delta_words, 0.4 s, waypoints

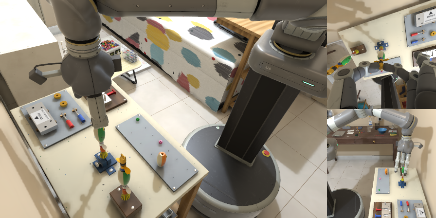R -123 408 369, 0 100 0, -38 0 93, 6, tips 0 -16 157, 30 95 176, 0 13 159, -30 101 174. Base. Camera 623, 6 71 70, 100 -9 0

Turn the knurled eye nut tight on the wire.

R right 2 away 1 cw 49 close 6t500512493i500499501m500480488r500499500 B500500500
